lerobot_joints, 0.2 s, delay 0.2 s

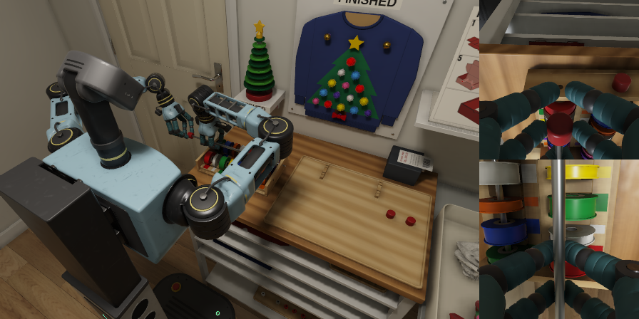R joints 97 13 -90 94 -94 89 80, 457 30 126, 18 1 -98, -98 -3 -18, 0, tips 19 -6 131, 19 7 130, -19 6 130, -19 -6 130. L joints 103 62 -100 111 -67 70 47, 450 165 132, 2 -42 -91, 100 3 0, 3, tips 19 12 129, 19 -7 128, -19 -17 131, -19 18 131. Torso joints 636. Base. Camera -219 -510 802, 63 40 -66, 51 -86 -4
{"right_j1.pos": 96.5, "right_j2.pos": 12.9, "right_j3.pos": -90.0, "right_j4.pos": 94.4, "right_j5.pos": -93.8, "right_j6.pos": 88.8, "right_j7.pos": 79.9, "right_grip.pos": 0, "right_thumb_x.pos": 18.5, "right_thumb_y.pos": -6.0, "right_thumb_z.pos": 130.5, "right_index_x.pos": 18.6, "right_index_y.pos": 7.1, "right_index_z.pos": 129.9, "right_middle_x.pos": -18.6, "right_middle_y.pos": 6.0, "right_middle_z.pos": 129.6, "right_ring_x.pos": -18.6, "right_ring_y.pos": -5.7, "right_ring_z.pos": 129.7, "left_j1.pos": 102.7, "left_j2.pos": 62.1, "left_j3.pos": -99.6, "left_j4.pos": 110.9, "left_j5.pos": -67.4, "left_j6.pos": 70.3, "left_j7.pos": 47.0, "left_grip.pos": 3, "left_thumb_x.pos": 18.7, "left_thumb_y.pos": 11.8, "left_thumb_z.pos": 129.0, "left_index_x.pos": 18.6, "left_index_y.pos": -7.4, "left_index_z.pos": 127.6, "left_middle_x.pos": -18.6, "left_middle_y.pos": -16.6, "left_middle_z.pos": 130.8, "left_ring_x.pos": -18.6, "left_ring_y.pos": 18.1, "left_ring_z.pos": 130.7, "t1.pos": 636.5, "forward.pos": 0.0, "left.pos": 0.0, "turn_left.pos": 0.0}

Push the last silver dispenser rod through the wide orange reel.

{"right_j1.pos": 95.5, "right_j2.pos": 9.6, "right_j3.pos": -90.6, "right_j4.pos": 93.7, "right_j5.pos": -97.3, "right_j6.pos": 85.1, "right_j7.pos": 82.2, "right_grip.pos": 0, "right_thumb_x.pos": 18.5, "right_thumb_y.pos": 1.3, "right_thumb_z.pos": 126.4, "right_index_x.pos": 18.6, "right_index_y.pos": -3.8, "right_index_z.pos": 124.7, "right_middle_x.pos": -18.6, "right_middle_y.pos": -2.6, "right_middle_z.pos": 124.8, "right_ring_x.pos": -18.6, "right_ring_y.pos": 2.1, "right_ring_z.pos": 124.8, "left_j1.pos": 101.3, "left_j2.pos": 71.9, "left_j3.pos": -99.0, "left_j4.pos": 108.4, "left_j5.pos": -66.2, "left_j6.pos": 75.2, "left_j7.pos": 35.4, "left_grip.pos": 3, "left_thumb_x.pos": 18.8, "left_thumb_y.pos": 11.6, "left_thumb_z.pos": 128.9, "left_index_x.pos": 18.6, "left_index_y.pos": -7.0, "left_index_z.pos": 127.3, "left_middle_x.pos": -18.6, "left_middle_y.pos": -7.7, "left_middle_z.pos": 127.5, "left_ring_x.pos": -18.6, "left_ring_y.pos": 8.8, "left_ring_z.pos": 127.5, "t1.pos": 636.5, "forward.pos": -0.1, "left.pos": -0.2, "turn_left.pos": 0.0}
